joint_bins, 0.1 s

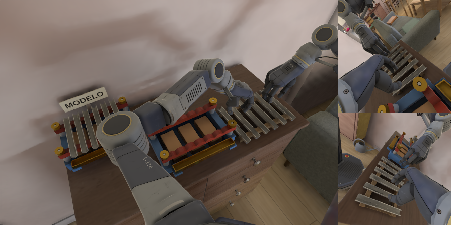R joints 88 68 -86 89 107 -86 -80, 378 -354 995, 0 4 -100, 18 98 4, 35, tips 15 22 125, 23 72 125, 7 72 126, -10 40 66, -22 39 59. L joints -5 77 -88 66 102 -56 -42, 408 -197 1001, -1 -3 -100, 26 97 -3, 36, tips 15 -22 124, 24 -72 125, 6 -72 125, -10 -40 66, -22 -39 60. Torso joints 667. Base. Camera 115 224 1588, 56 -28 -78, -53 -85 -7

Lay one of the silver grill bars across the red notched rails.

125 128 128 115 129 123 115 95 128 128 128 128 128 128 128 128 128 128 128 128 128 128 128 124 126 124 128 120 138 143 95 128 128 128 128 128 128 128 128 128 128 128 128 128 128 128 128 128 128 128
